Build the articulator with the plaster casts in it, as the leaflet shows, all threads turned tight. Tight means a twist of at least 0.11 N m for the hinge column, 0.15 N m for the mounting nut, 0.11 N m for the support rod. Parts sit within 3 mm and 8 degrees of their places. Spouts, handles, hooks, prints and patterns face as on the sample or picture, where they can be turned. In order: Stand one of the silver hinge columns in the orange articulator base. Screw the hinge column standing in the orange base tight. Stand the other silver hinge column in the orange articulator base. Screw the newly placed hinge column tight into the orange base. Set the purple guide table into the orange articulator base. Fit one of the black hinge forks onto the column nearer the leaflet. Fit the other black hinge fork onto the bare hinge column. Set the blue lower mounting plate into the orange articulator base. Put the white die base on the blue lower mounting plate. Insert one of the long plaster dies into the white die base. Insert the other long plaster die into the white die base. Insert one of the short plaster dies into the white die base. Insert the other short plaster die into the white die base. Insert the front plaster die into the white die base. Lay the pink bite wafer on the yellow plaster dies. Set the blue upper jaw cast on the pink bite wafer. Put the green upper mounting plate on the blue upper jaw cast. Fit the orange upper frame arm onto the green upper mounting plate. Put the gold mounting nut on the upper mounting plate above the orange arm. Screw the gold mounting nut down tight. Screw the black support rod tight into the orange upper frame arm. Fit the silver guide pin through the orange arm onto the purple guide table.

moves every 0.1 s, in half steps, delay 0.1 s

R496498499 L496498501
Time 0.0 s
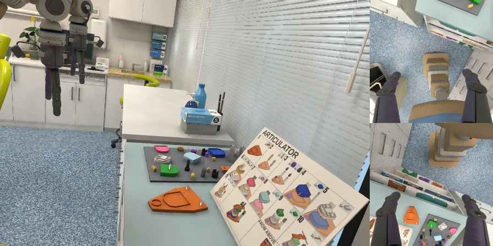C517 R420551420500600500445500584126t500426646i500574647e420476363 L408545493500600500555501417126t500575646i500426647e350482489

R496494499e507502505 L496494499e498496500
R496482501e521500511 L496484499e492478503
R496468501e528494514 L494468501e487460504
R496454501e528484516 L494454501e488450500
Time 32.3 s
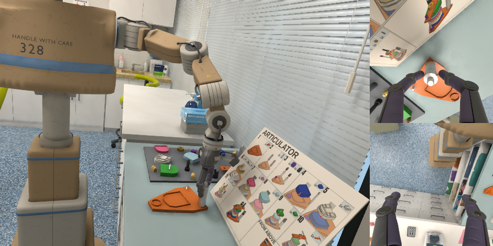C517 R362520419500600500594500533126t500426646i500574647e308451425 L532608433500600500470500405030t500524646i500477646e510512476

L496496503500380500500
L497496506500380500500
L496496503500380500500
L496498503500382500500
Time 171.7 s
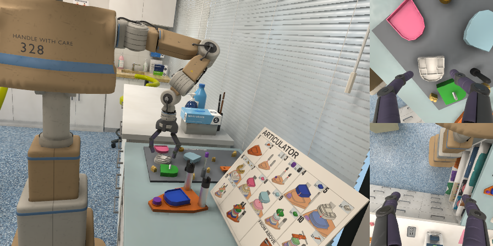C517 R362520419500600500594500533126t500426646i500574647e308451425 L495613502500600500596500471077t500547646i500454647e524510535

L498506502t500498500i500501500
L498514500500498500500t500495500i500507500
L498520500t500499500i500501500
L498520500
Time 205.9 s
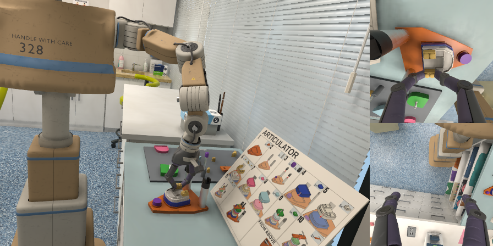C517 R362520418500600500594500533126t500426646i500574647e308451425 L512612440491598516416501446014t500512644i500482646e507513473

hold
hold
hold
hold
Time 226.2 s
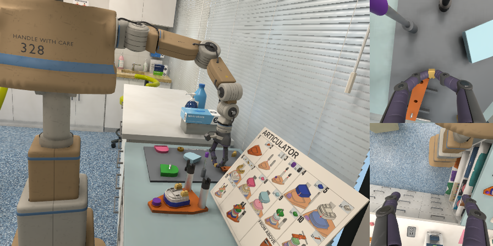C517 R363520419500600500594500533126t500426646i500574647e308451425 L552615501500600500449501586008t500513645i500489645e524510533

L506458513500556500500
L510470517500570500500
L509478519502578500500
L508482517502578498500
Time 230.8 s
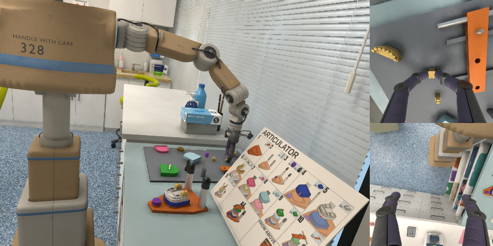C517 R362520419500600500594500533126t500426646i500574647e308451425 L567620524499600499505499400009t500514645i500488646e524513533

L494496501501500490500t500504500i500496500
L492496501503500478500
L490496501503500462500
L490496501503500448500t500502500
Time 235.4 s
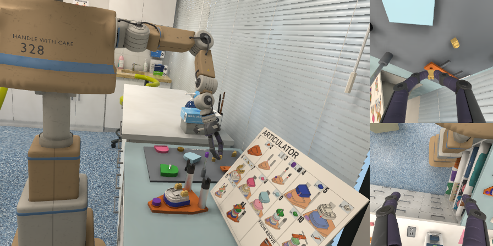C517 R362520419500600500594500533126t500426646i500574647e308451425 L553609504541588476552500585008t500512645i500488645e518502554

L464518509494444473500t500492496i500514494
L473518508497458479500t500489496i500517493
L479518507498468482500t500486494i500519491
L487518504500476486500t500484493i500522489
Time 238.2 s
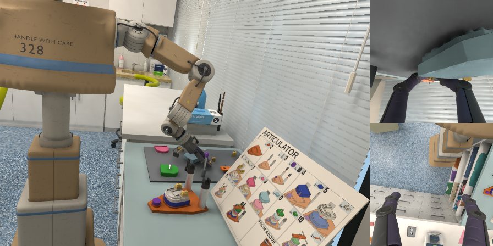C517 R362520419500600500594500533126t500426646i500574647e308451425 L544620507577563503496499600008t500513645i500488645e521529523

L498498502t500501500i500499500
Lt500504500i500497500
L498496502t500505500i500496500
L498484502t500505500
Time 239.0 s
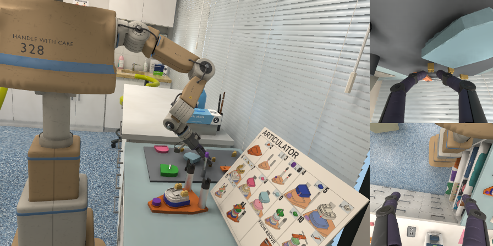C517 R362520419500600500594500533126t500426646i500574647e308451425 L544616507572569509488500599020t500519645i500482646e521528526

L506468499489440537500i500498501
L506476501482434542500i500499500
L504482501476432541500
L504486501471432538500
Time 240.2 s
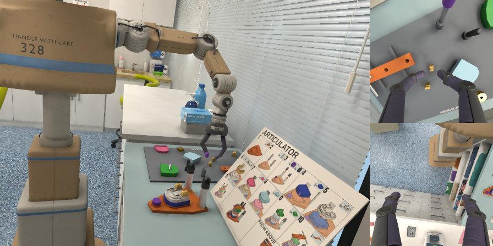C517 R362520419500600500594500533126t500426646i500574647e308451425 L546611507499599489400500509023t500520646i500480646e522503545

L496512503484480500500
L496506503492490499500
L496500501
hold
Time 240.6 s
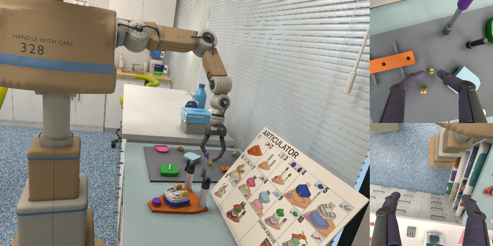C517 R362520419500600500594500533126t500426646i500574647e308451425 L546613507501598480400500495023t500520646i500480646e520500548

hold
L498506502500498500500
L498514502
L498520502500498500500
L498522502
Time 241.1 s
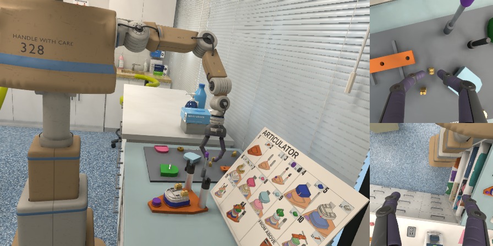C517 R362520419500600500594500533126t500426646i500574647e308451425 L546615507501598479400500494023t500520646i500480646e521501547

L498518502
L496512501
hold
hold
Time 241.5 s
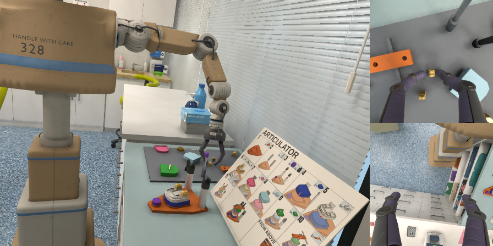C517 R362520419500600500594500533126t500426646i500574647e308451425 L546619507501598480400500494023t500520646i500480646e521504545

hold
Lt500495500i500505500
hold
Lt500495500
Lt500495500i500505500
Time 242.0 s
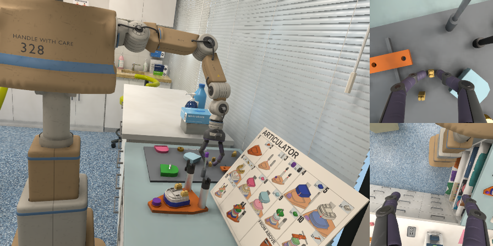C517 R362520419500600500594500533126t500426646i500574647e308451425 L546619507501598480400500494017t500517646i500483647e521504545

Lt500495500i500505500
Li500505500
Lt500495498i500508497
L498498502t500485492i500523488
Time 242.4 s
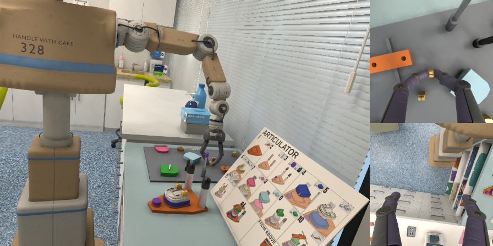C517 R362520419500600500594500533126t500426646i500574647e308451425 L546619507501598480400500494009t500513647i500487647e521504545

Lt500476486i500534479
Lt500479488i500530482
Lt500478489i500532482
Lt500478488i500533480
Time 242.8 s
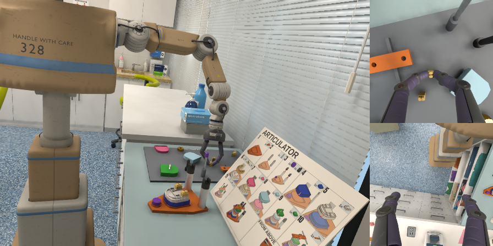C517 R362520419500600500594500533126t500426646i500574647e308451425 L546619507501598480400500494006t500510645i500488646e521504545

L498488502t500477487i500535478
L498476500
L496456497t500477488i500534479
L493432493500504500500
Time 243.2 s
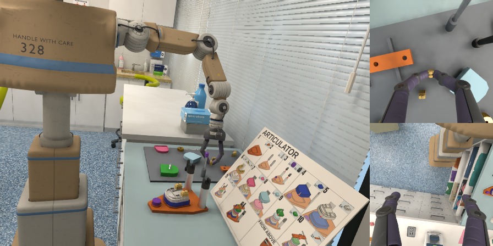C517 R362520419500600500594500533126t500426646i500574647e308451425 L546618507501598480400500494005t500510645i500488646e521503546

L488412482500508500500e486466528
L483402463500516500500
L475404446500524500500
L469416431500530500500
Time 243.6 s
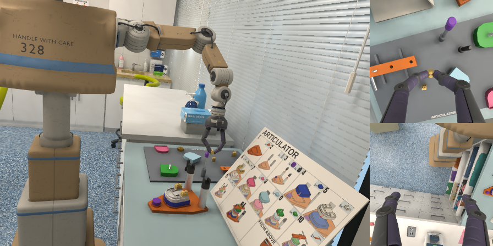C517 R362520419500600500594500533126t500426646i500574647e308451425 L544602503500598479400500500005t500510645i500488646e518496551

L465430419500534502500t500479488i500533480
L460446410500538502500
L458462406500540502500
L457472401500542500500
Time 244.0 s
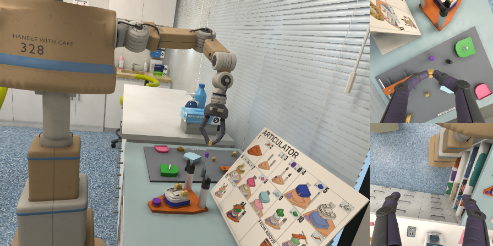C517 R362520419500600500594500533126t500426646i500574647e308451425 L538587487496598480403500523005t500510645i500488646e520498547

L457484401502542500500
L455494403502540500500e516554399
L455502401500542500500e508536394
L455506401500542500500e503514385
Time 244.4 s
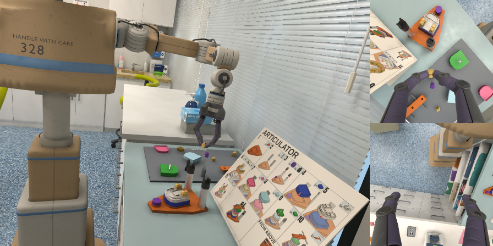C517 R362520419500600500594500533126t500426646i500574647e308451425 L530584470490598482412500547005t500510645i500488646e525509530

L456516403500542500500e493506390
L456524403500540500500e485500385
L458536408500538500500e477496384
L461546414498536498500e471496389
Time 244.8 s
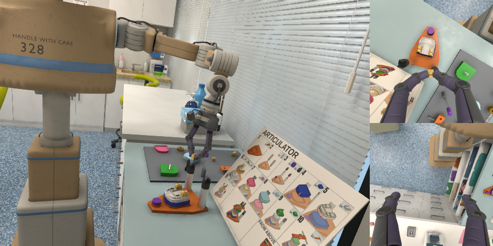C517 R362520419500600500594500533126t500426646i500574647e308451425 L521588447484598487432499574005t500510645i500488646e524511507

L467552427498532498500e463504402
L473560444498526498500e461520416
L482556465498516500500e468528439
L490544485
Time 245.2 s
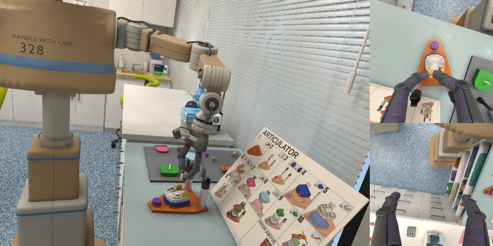C517 R362520418500600500594500533126t500426646i500574647e308451425 L514599431482598491451499587005t500510645i500488646e517512487

L494526497498502500500
L496510501
hold
hold
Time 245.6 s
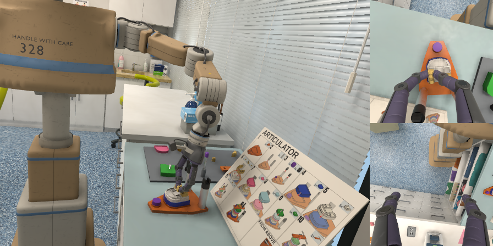C517 R362520419500600500594500533126t500426646i500574647e308451425 L513606429481598491454499589005t500510645i500488646e514516483

hold
hold
L497496504
hold
hold
L496496503
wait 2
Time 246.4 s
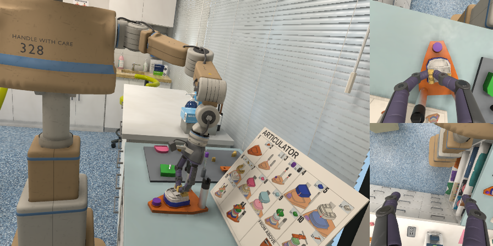C517 R362520419500600500594500533126t500426646i500574647e308451425 L513606429481598491454500589005t500510645i500488646e514516484

L497504504500500498500
L497512504500498498500i500534479
L497518504
L497516504
L497512504
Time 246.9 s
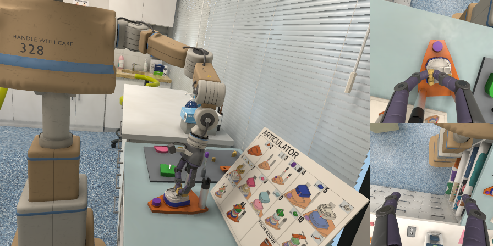C517 R362520419500600500594500533126t500426646i500574647e308451425 L513608429482598491453500588005t500510645i500488646e514517484

L496510501
L496508501
L496508503
L496510503
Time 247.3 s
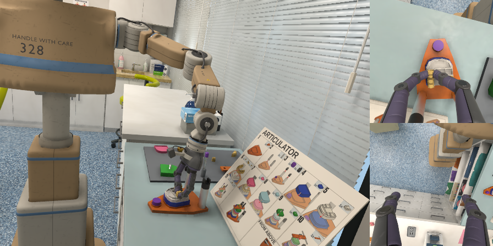C517 R362520419500600500594500533126t500426646i500574647e308451425 L513611429482598491453500588005t500510645i500488646e513519483

L498510502
L497510504t500477487i500535478
Lt500474485i500537475
Lt500473484i500538474
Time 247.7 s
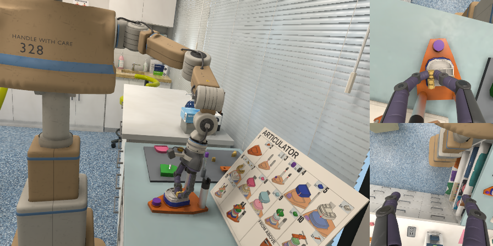C517 R362520419500600500594500533126t500426646i500574647e308451425 L513612429482598490453500588005t500511645i500489645e513519483

Li500539474
hold
hold
hold
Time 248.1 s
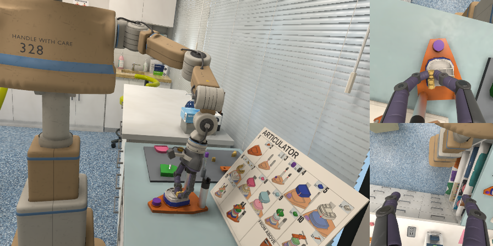C517 R362520419500600500594500533126t500426646i500574647e308451425 L513612429482598490453500588005t500511645i500489645e513519483

hold
hold
hold
hold
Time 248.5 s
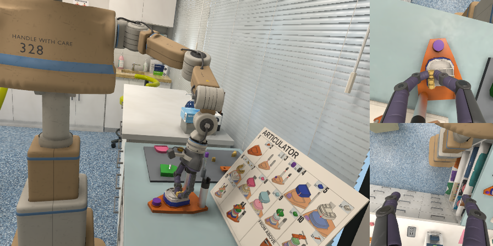C517 R362520419500600500594500533126t500426646i500574647e308451425 L513612429482598490453500588005t500511645i500489645e513519483

hold
hold
hold
hold
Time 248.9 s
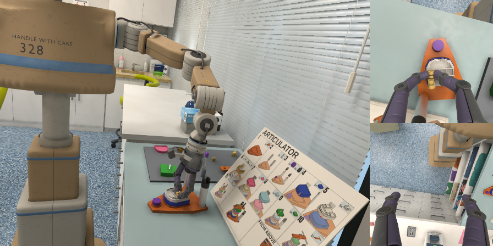C517 R362520419500600500594500533126t500426646i500574647e308451425 L513612429482598490453500588005t500511645i500489645e513519483

hold
L498502502t500475486i500535478
L498498502t500488495i500518492
L498496502t500501500i500500501
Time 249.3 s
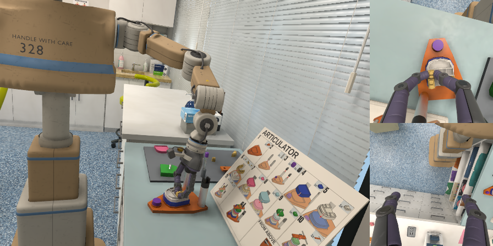C517 R362520419500600500594500533126t500426646i500574647e308451425 L513612429482598491453500588005t500511645i500489645e513519483

L498494502t500503500i500498500
L496488501t500503500i500496500
L496480503
L496476503
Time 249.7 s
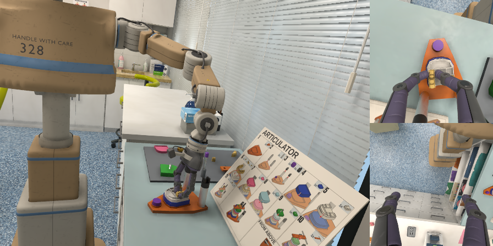C517 R362520418500600500594500533126t500426646i500574647e308451425 L513611429482598491453500588012t500515646i500487645e513519483

L497478504t500502500
L498484502i500498500
Lt500503501i500498501
Li500498501
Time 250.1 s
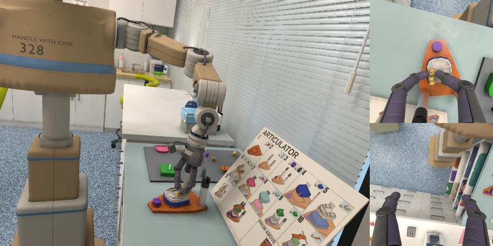C517 R362520419500600500594500533126t500426646i500574647e308451425 L513607429482598491453500588016t500517646i500484646e514517484

Li500498501
L497494504t500503500i500497500
L496484503i500497500
L497470504
L501450510500502500500
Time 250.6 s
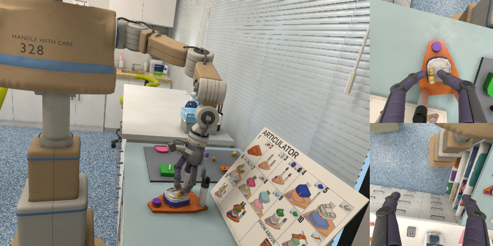C517 R362520419500600500594500533126t500426646i500574647e308451425 L513606429482598491453500588023t500520646i500481646e515516484

L507432525500504498500
L517430553501508496500e530450544
L528438578503510496500e529456567
L535452600504512497500
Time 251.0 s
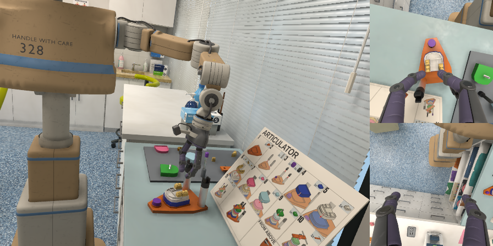C517 R362520418500600500594500533126t500426646i500574647e308451425 L516594436484598491456501590024t500521646i500480646e519509491

L540466606505514495500
L542478609503516494500
L542486609503516494500
L542494611503516492500
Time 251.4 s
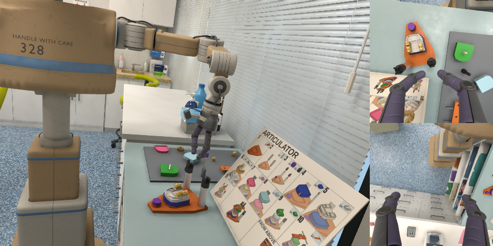C517 R362520419500600500594500533126t500426646i500574647e308451425 L525588457487599494465501594024t500521646i500480646e525505509

L539500612505516493500
L541504613505516493500
L542510611503516492500
L542516611503516492500
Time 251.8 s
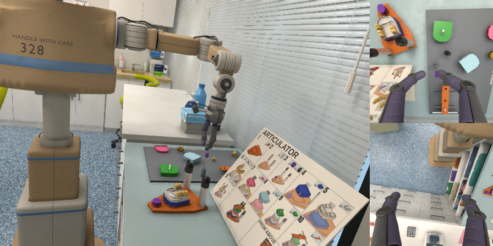C517 R362520419500600500594500533126t500426646i500574647e308451425 L534588480491600498476500597024t500521646i500480646e525505527

L540520608503514494500
L540528606501514494500
L540536606501514492500
L537546598501514492500
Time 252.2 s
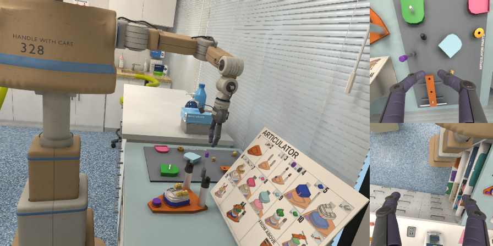C517 R362520419500600500594500533126t500426646i500574647e308451425 L543594502495600499487500599024t500521646i500480646e522505543

L534554589501512492500
L525560568501510494500
L517564551501506496500
L509550525501504496500
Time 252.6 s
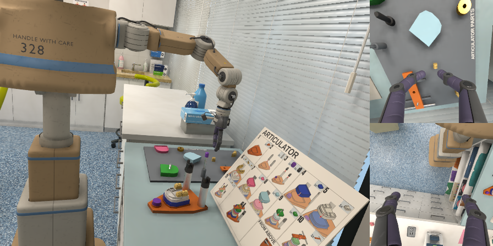C517 R362520419500600500594500533126t500426646i500574647e308451425 L550606518499600500495500600024t500521646i500480646e519505550

L502534512
L497514504
hold
hold
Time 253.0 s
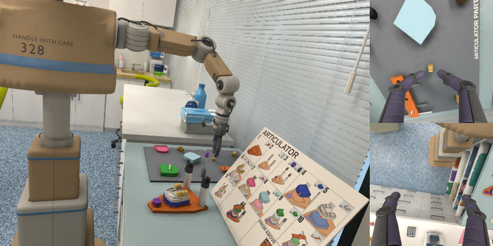C517 R362520419500600500594500533126t500426646i500574647e308451425 L551613521500600500496500600024t500521646i500480646e520506548

hold
hold
L498498500
L498498498
hold
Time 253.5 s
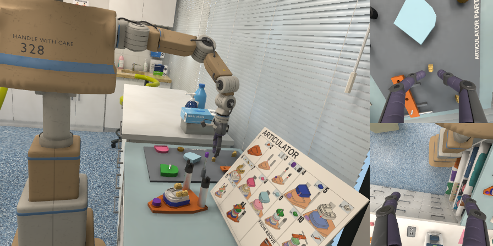C517 R362520419500600500594500533126t500426646i500574647e308451425 L551613521500600500496500600024t500521646i500480646e520506548

hold
hold
L496504501
L496512501
L496520501498500502500
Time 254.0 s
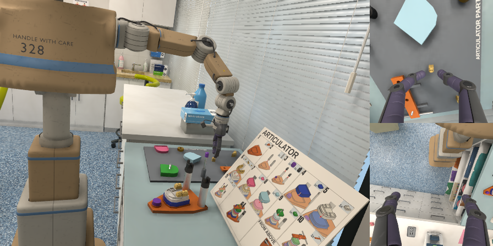C517 R362520419500600500594500533126t500426646i500574647e308451425 L551614520500600500496500600024t500521646i500480646e521506548

L496520499
L498518502
L498510502
L498504502
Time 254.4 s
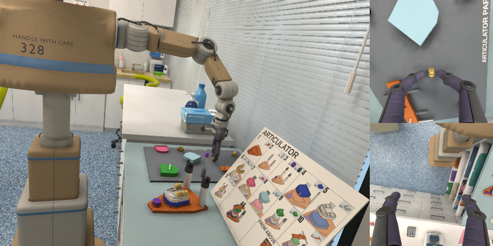C517 R362520419500600500594500533126t500426646i500574647e308451425 L551619520499600500496500600024t500521646i500480646e521507545

hold
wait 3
Lt500495500i500505500
hold
Lt500495500
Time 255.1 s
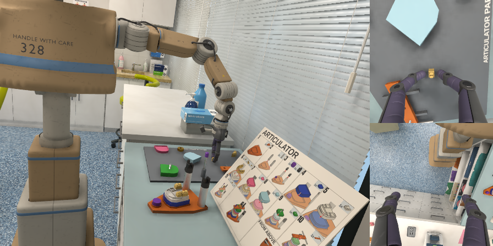C517 R362520419500600500594500533126t500426646i500574647e308451425 L551619520499600499496501600020t500519646i500482646e522508544

Lt500495500i500505500
Lt500495500i500505500
Lt500495500i500505500
Lt500495498i500507497
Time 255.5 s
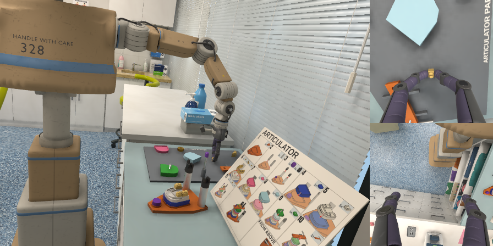C517 R362520419500600500594500533126t500426646i500574647e308451425 L551619520499600499496501600011t500513646i500486647e522508544

Lt500484492i500523488
Lt500476486i500534478
Lt500478488i500531481
Lt500478488i500533481
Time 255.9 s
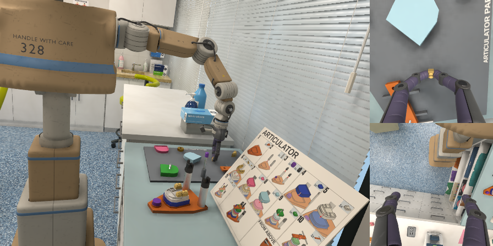C517 R362520419500600500594500533126t500426646i500574647e308451425 L551619520499600499496501600006t500511645i500489646e522508544

Lt500476487i500535479
L496494499t500476486i500535478
L496482499
L492470497
L476456485500496500500
L456444470500492500500e486496530
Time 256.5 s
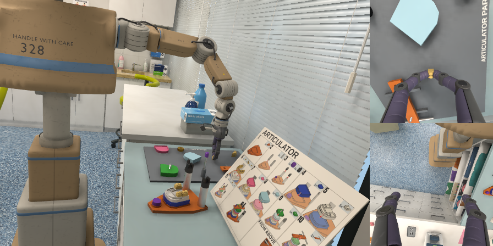C517 R362520419500600500594500533126t500426646i500574647e308451425 L551617520500600499496501600005t500510645i500489646e521507546

L436440453500490500500t500476486i500536477
L423444439500488500500
L417450426500484500500
L418456418500482502500
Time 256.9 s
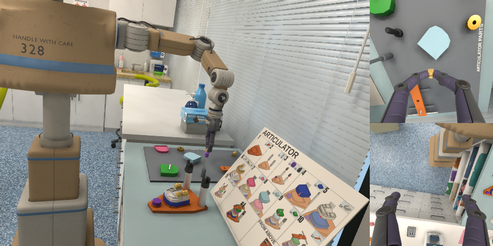C517 R362520419500600500594500533126t500426646i500574647e308451425 L542607513500600499490501600005t500510645i500489646e519506552

L421460413500482502500
L426466407502482502500
L430472402500482502500
L435474394500482502500e523496392
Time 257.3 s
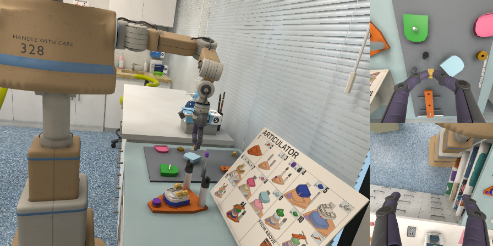C517 R362520419500600500594500533126t500426646i500574647e308451425 L524598493500600500477501597005t500510645i500489646e522506542

L444478392500480502500e516490383
L452484389500480502500
L461492386500480502500
Re502500500 L467498383498482502500e483490375
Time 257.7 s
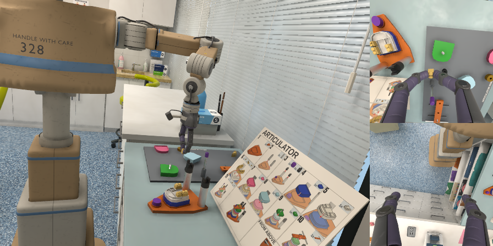C517 R362520419500600500594500533126t500426646i500574647e308451425 L513594471500600500464500593005t500510645i500489646e526505519

L475508386498482500500e476492380
L482516391498484498500e465500388
L488532408498486500500
L493544428498490500500
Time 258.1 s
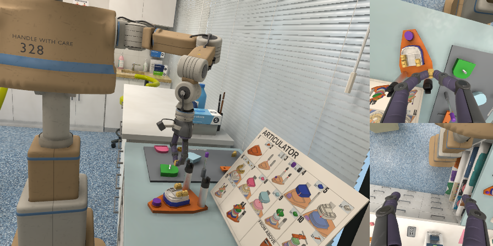C517 R362520419500600500594500533126t500426646i500574647e308451425 L508595450499600500454500589005t500510645i500489646e521504495

L497542461
L498532484
L500516500
hold
